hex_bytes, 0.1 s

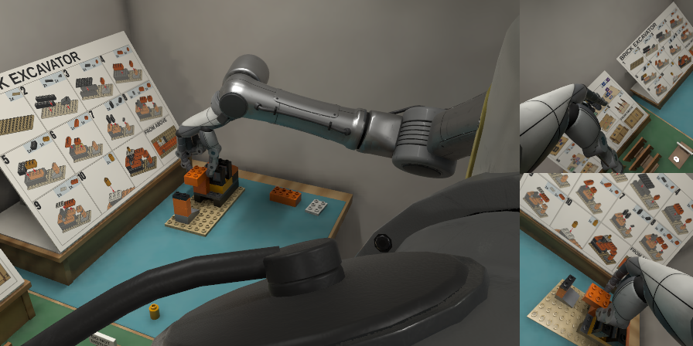R -131 492 873, 0 100 -2, -92 1 39, 18, tips 15 27 134, 17 72 135, 7 48 68, -11 47 60. L -341 212 406, 0 100 0, 77 0 -63, 104, tips 9 10 133, 25 -112 135, 6 -113 135, -11 -113 131. Base. Camera 581, 0 50 87, 100 0 0

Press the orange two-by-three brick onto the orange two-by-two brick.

8097F979B800800800D287FA7DC803803812800800800800800800800800800800800800800000800800800800800800800800800800800800800800800
